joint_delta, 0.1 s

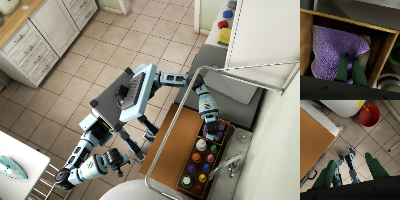R joints 152 69 -96 135 -65 98 -94, 341 -281 166, 1 0 -100, -31 -95 -1, 66. L joints 134 31 -108 73 97 -93 57, 609 265 70, -5 20 -98, 28 -94 -20, 11. Torso joints 360. Base. Camera 862 -259 1596, -43 25 -87, 71 68 -16

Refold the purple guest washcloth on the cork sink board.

R500499500500500500501500 L498502499500499502504497
